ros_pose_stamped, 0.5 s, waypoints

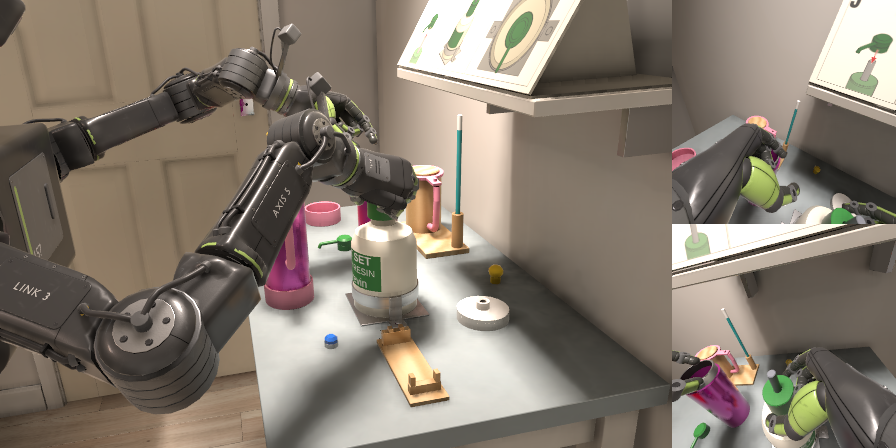R 602 -68 185, 15 71 -68, 98 -22 -1, 37, tips 15 11 124, 15 82 125, 6 44 68, -10 41 59, -22 41 54. L 602 52 248, 52 -53 -67, -72 -69 -1, 24, tips 15 -20 124, 15 -75 125, 6 -43 74, -10 -40 66, -21 -39 60. Base. Camera 382 -857 446, 17 92 -34, 98 -20 -5
right_pose: {position: {x: 0.6017, y: -0.0681, z: 0.1848}, orientation: {x: -0.718, y: -0.572, z: -0.307, w: 0.253}}
right_gripper: {position: 0.0369}
right_thumb: {thumb_x: 0.0149, thumb_y: 0.0110, thumb_z: 0.1241}
right_index: {index_x: 0.0147, index_y: 0.0823, index_z: 0.1252}
right_middle: {middle_x: 0.0063, middle_y: 0.0435, middle_z: 0.0680}
right_ring: {ring_x: -0.0103, ring_y: 0.0414, ring_z: 0.0595}
right_little: {little_x: -0.0221, little_y: 0.0406, little_z: 0.0539}
left_pose: {position: {x: 0.6021, y: 0.0523, z: 0.2477}, orientation: {x: 0.840, y: -0.361, z: 0.373, w: 0.155}}
left_gripper: {position: 0.0241}
left_thumb: {thumb_x: 0.0146, thumb_y: -0.0197, thumb_z: 0.1241}
left_index: {index_x: 0.0149, index_y: -0.0745, index_z: 0.1250}
left_middle: {middle_x: 0.0063, middle_y: -0.0431, middle_z: 0.0736}
left_ring: {ring_x: -0.0097, ring_y: -0.0403, ring_z: 0.0660}
left_little: {little_x: -0.0213, little_y: -0.0392, little_z: 0.0596}
base: {forward: 0.0000, left: 0.0000, turn_left: 0.000}

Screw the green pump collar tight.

right_pose: {position: {x: 0.6061, y: -0.0681, z: 0.1881}, orientation: {x: -0.479, y: -0.778, z: -0.211, w: 0.348}}
right_gripper: {position: 0.0358}
right_thumb: {thumb_x: 0.0151, thumb_y: 0.0121, thumb_z: 0.1241}
right_index: {index_x: 0.0151, index_y: 0.0815, index_z: 0.1252}
right_middle: {middle_x: 0.0063, middle_y: 0.0436, middle_z: 0.0734}
right_ring: {ring_x: -0.0103, ring_y: 0.0404, ring_z: 0.0650}
right_little: {little_x: -0.0218, little_y: 0.0399, little_z: 0.0581}
left_pose: {position: {x: 0.6024, y: 0.0530, z: 0.2471}, orientation: {x: 0.840, y: -0.361, z: 0.373, w: 0.155}}
left_gripper: {position: 0.0242}
left_thumb: {thumb_x: 0.0147, thumb_y: -0.0195, thumb_z: 0.1241}
left_index: {index_x: 0.0148, index_y: -0.0741, index_z: 0.1250}
left_middle: {middle_x: 0.0063, middle_y: -0.0431, middle_z: 0.0737}
left_little: {little_x: -0.0204, little_y: -0.0392, little_z: 0.0589}
